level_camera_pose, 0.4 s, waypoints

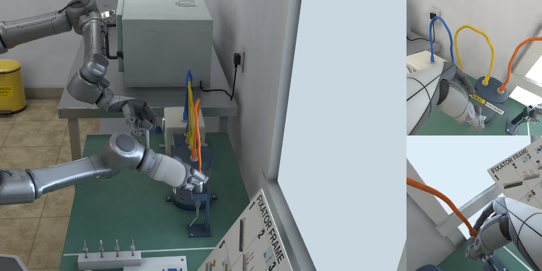R 15 725 1119, 56 55 62, 73 3 -69, 4, tips 18 38 122, 18 68 123, 7 49 68, -11 47 60. L -137 691 1286, 53 68 -51, -66 -4 -75, 14, tips 16 -29 122, 18 -72 124, 7 -47 80, -11 -44 71. Base. Camera 919, 2 48 88, 100 -4 0
R504681530556555562573503431004t500500500i500500500m500500500r500500500 L466673572553568449434496425014t500500500i500500500m500500500r500500500 B500500500

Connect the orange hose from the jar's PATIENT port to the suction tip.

R502681528556555562573503431013t499492500i499505500m500498510r500498508 L466673572553568449434496425015t501500500m500499500
